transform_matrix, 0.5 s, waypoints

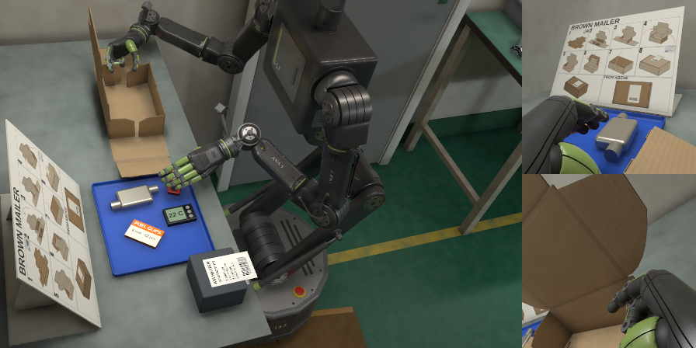R 444 -355 882, 7 98 -21, 100 -7 1, 33, tips 18 16 125, 15 84 126, 6 44 75, -10 40 66, -21 39 60. L 394 38 853, 70 -22 -68, -63 -63 -45, 96, tips 15 12 123, 21 -106 124, 3 -106 125, -13 -107 121, -28 -105 102. Base. Camera 776 1086 2112, -36 -58 -73, -92 34 19
right matrix: 0.003 0.998 0.066 0.444 0.211 -0.065 0.975 -0.355 0.977 0.011 -0.211 0.882; gripper: 0.033; thumb: 0.018 0.016 0.125; index: 0.015 0.084 0.126; middle: 0.006 0.044 0.075; ring: -0.010 0.040 0.066; little: -0.021 0.039 0.060
left matrix: 0.335 -0.630 0.700 0.394 -0.743 -0.634 -0.215 0.038 0.579 -0.448 -0.681 0.853; gripper: 0.096; thumb: 0.015 0.012 0.123; index: 0.021 -0.106 0.124; middle: 0.003 -0.106 0.125; ring: -0.013 -0.107 0.121; little: -0.028 -0.105 0.102
base: 0.000 0.000 0.000

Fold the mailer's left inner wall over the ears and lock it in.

right matrix: 0.010 0.998 0.062 0.441 0.211 -0.063 0.976 -0.355 0.977 0.004 -0.211 0.870; gripper: 0.047; thumb: -0.008 0.001 0.119; index: 0.012 0.084 0.125; middle: 0.006 0.043 0.075; little: -0.021 0.039 0.059
left matrix: 0.336 -0.632 0.699 0.395 -0.748 -0.629 -0.209 0.038 0.572 -0.453 -0.684 0.843; middle: 0.004 -0.106 0.125
